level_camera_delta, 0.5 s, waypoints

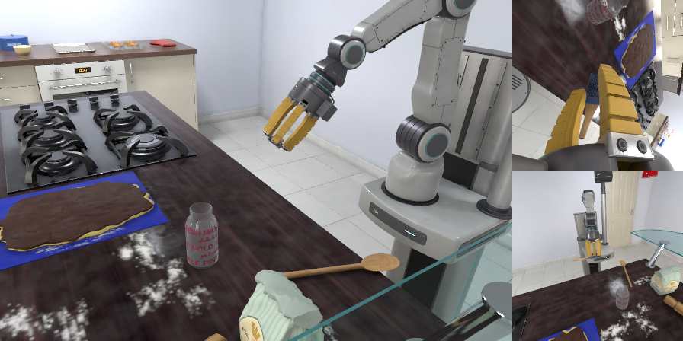R 57 328 808, -58 79 -18, -77 -61 -19, 41. Camera 533, 2 45 89, 100 -3 0

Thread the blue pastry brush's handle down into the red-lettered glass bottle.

R424413432454521527494
